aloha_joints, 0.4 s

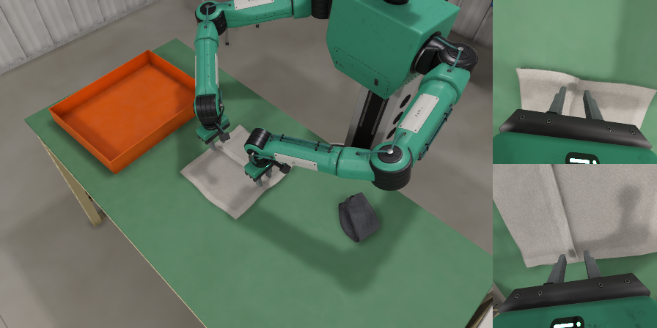R joints 79 39 -94 90 -93 84 -42, 599 -218 46, -14 -2 -99, 99 6 -14, 35. L joints 83 15 -102 84 92 -79 -19, 577 6 44, -14 0 -99, 99 5 -14, 35. Torso joints 656. Base. Camera 1133 555 1145, -40 -46 -79, -75 66 0
[1.448, 0.265, -1.773, 1.457, 1.603, -1.373, -0.336, 0.32, 1.374, 0.684, -1.648, 1.574, -1.629, 1.470, -0.731, 0.32, 0.656, 0.000, 0.000, 0.000]

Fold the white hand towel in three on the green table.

[1.488, 0.203, -1.774, 1.253, 1.558, -1.338, -0.455, 0.32, 1.405, 0.594, -1.625, 1.381, -1.686, 1.405, -0.836, 0.32, 0.655, 0.000, 0.000, 0.000]
